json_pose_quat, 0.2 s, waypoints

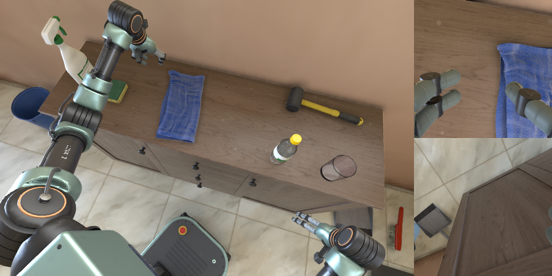R 483 -265 -1, 12 3 -99, 0 100 3, 126, tips 0 -75 146, 12 74 147, -12 74 147. L 560 566 147, 22 14 -96, 52 -85 0, 45, tips 0 32 146, 12 -31 147, -12 -31 147. Camera 258 18 782, 29 26 -92, 66 -75 -1
{"right": {"position": [0.483, -0.265, -0.001], "rotation": [0.060, 0.000, 0.998, 0.014], "gripper": 0.126, "thumb": [0.000, -0.075, 0.146], "index": [0.012, 0.074, 0.147], "middle": [-0.012, 0.074, 0.147]}, "left": {"position": [0.560, 0.566, 0.147], "rotation": [0.036, -0.954, -0.268, -0.127], "gripper": 0.045, "thumb": [0.000, 0.032, 0.146], "index": [0.012, -0.031, 0.147], "middle": [-0.012, -0.031, 0.147]}}

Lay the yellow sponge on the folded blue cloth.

{"left": {"position": [0.557, 0.569, 0.146], "rotation": [0.035, -0.955, -0.266, -0.125], "gripper": 0.047, "thumb": [0.000, 0.034, 0.146], "index": [0.012, -0.033, 0.147], "middle": [-0.012, -0.033, 0.147]}}
